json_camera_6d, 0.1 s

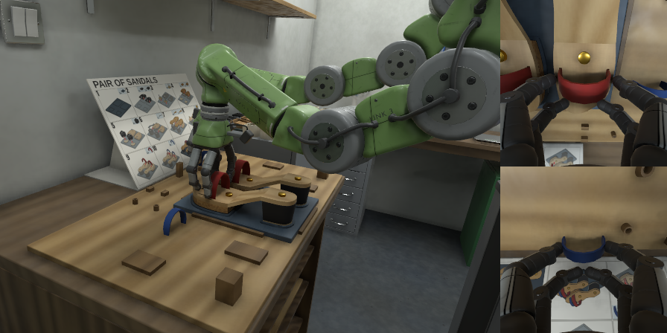R -156 -38 1062, -27 88 40, -40 27 -87, 50, tips 18 -32 147, 18 34 146, -18 9 140, -18 -9 141. L -87 38 768, -8 94 32, -42 26 -87, 73, tips 19 45 147, 18 -44 146, -18 -28 145, -18 28 145. Base. Camera 365, 7 -94 -33
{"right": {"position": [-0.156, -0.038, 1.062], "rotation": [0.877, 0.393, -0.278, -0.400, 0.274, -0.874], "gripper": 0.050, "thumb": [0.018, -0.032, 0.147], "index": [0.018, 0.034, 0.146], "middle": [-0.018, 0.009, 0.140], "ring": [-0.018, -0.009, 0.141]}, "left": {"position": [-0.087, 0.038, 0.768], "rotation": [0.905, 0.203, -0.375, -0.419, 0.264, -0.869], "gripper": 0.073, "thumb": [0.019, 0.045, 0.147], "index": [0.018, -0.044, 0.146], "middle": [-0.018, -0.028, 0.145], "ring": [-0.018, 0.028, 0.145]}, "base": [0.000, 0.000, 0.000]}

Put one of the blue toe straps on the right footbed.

{"right": {"position": [-0.156, -0.037, 1.062], "rotation": [0.876, 0.394, -0.278, -0.400, 0.274, -0.875], "gripper": 0.035, "thumb": [0.018, -0.021, 0.144], "index": [0.018, 0.017, 0.143], "middle": [-0.018, 0.018, 0.144], "ring": [-0.018, -0.017, 0.144]}, "left": {"position": [-0.088, 0.038, 0.768], "rotation": [0.905, 0.204, -0.374, -0.419, 0.264, -0.869], "gripper": 0.076, "thumb": [0.019, 0.045, 0.147], "index": [0.018, -0.045, 0.146], "middle": [-0.018, -0.042, 0.146], "ring": [-0.018, 0.042, 0.146]}, "base": [0.000, 0.000, 0.000]}
